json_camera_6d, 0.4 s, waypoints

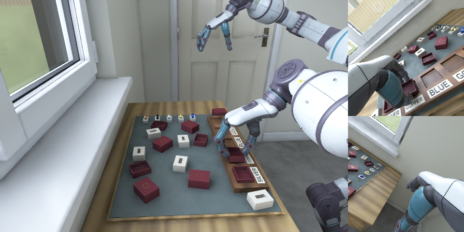R 202 -336 1107, 1 90 44, -100 3 -4, 119, tips 21 -14 152, 30 130 154, 6 130 155. L 185 100 679, -6 92 38, 100 4 6, 39, tips 21 -28 153, 33 -87 155, 9 -88 154. Base. Camera 452, -1 -90 -44
{"right": {"position": [0.202, -0.336, 1.107], "rotation": [0.048, 0.438, -0.898, -0.999, 0.034, -0.037], "gripper": 0.119, "thumb": [0.021, -0.014, 0.152], "index": [0.030, 0.130, 0.154], "middle": [0.006, 0.130, 0.155]}, "left": {"position": [0.185, 0.100, 0.679], "rotation": [-0.038, -0.380, 0.924, 0.998, 0.037, 0.056], "gripper": 0.039, "thumb": [0.021, -0.028, 0.153], "index": [0.033, -0.087, 0.155], "middle": [0.009, -0.088, 0.154]}, "base": [0.000, 0.000, 0.000]}

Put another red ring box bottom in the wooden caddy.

{"right": {"position": [0.203, -0.336, 1.107], "rotation": [0.048, 0.438, -0.897, -0.999, 0.034, -0.037], "gripper": 0.119, "thumb": [0.021, -0.014, 0.152], "index": [0.030, 0.130, 0.154], "middle": [0.006, 0.130, 0.155]}, "left": {"position": [0.187, 0.103, 0.683], "rotation": [-0.037, -0.396, 0.917, 0.998, 0.022, 0.050], "gripper": 0.024, "thumb": [0.022, -0.045, 0.150], "index": [0.033, -0.079, 0.153], "middle": [0.008, -0.079, 0.152]}, "base": [0.000, 0.000, 0.000]}
